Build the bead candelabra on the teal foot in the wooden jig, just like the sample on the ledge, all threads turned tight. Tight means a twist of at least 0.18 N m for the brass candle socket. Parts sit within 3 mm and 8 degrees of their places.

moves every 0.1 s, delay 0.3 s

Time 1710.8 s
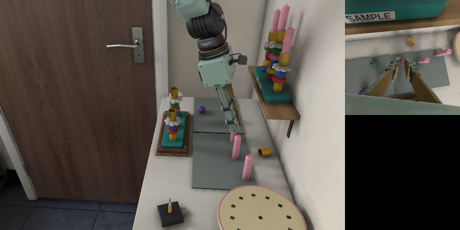C533 R550628436532594488467500406018e453464401

R500504500
R501512500
R500510500
R500506500
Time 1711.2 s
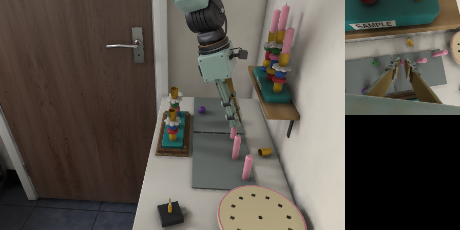C533 R550626436532594488467500406018e452462401

hold
hold
R500500500500500501511
hold
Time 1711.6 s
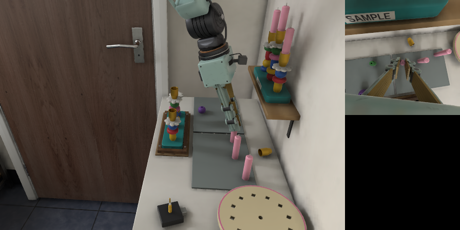C533 R550628436533594488467500406018e453464401

hold
hold
hold
hold
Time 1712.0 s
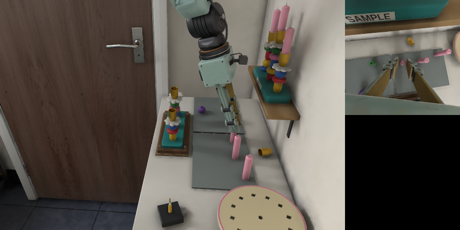C533 R550628436532594488467500406030e453464401

R499483500
R499468500500500499506
R499467500
R500481500
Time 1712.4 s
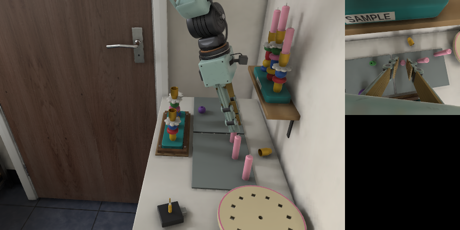C533 R550623436532594488467500406030e452463401

R500493500500500501500
hold
R500500500
hold
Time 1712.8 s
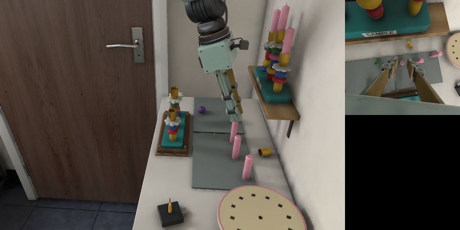C533 R549616436533594489467500406036e449456399

hold
hold
hold
R500516500
R501530500
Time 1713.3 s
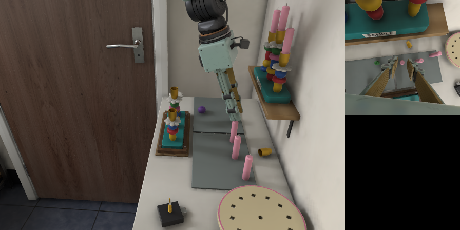C533 R549616436532594489467500406036e449456399

R501533500
R500522499
R500510500
hold
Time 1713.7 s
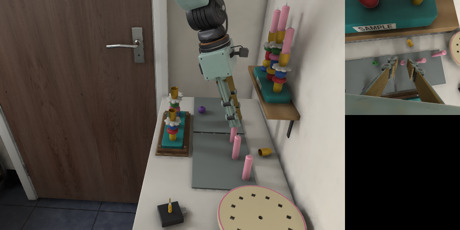C533 R550626436532594489467500406036e452462401

hold
R499499500500500500478
hold
R500500500
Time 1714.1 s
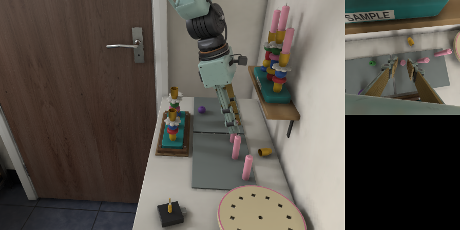C533 R550628436532594489467500406036e453464401

hold
hold
hold
R500500500500500500493
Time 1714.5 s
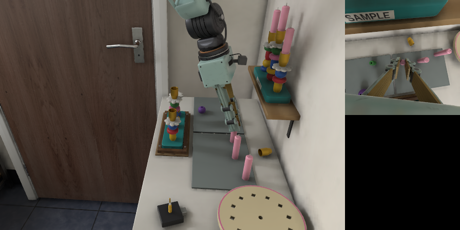C533 R550628436532594489467500406018e453464401

R500500500500500500504
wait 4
R500491500
R500484500
R499490500
R500504500
R501512500
R500510500
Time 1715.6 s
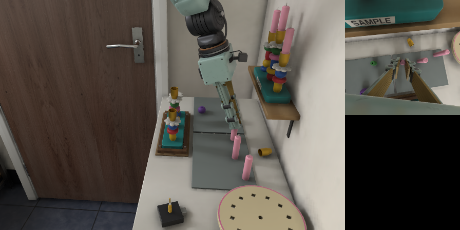C533 R549624436532594489467500406018e451461400

R500506500
hold
hold
hold
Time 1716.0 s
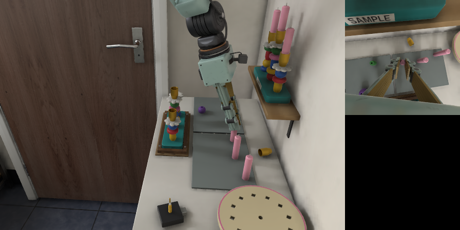C533 R549628436532594489467500406018e453464401

R500501500500500500511
hold
R500500500
hold
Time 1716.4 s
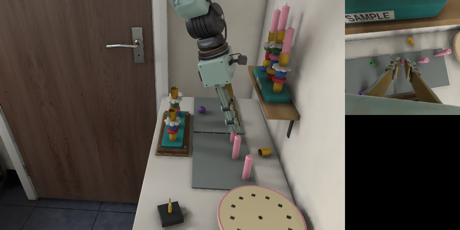C533 R549628436532594489467500406018e453464401

hold
hold
R500483500
R500468500500500500506
R499467500
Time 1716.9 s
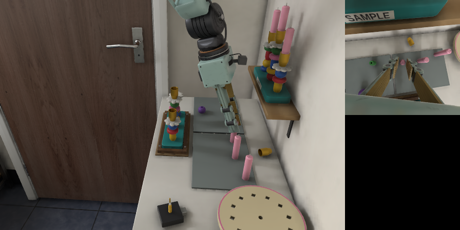C533 R549628436532594489467500406030e453464401

R500481501
R500493500
hold
hold
